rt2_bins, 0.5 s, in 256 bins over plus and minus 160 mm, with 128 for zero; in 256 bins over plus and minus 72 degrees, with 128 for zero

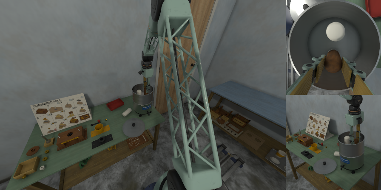R 796 -265 1042, 0 0 -100, 100 -7 0, 48. Camera 58 169 1588, 71 -38 -59, -47 -88 0

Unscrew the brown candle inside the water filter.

0 128 128 128 128 128 208 201
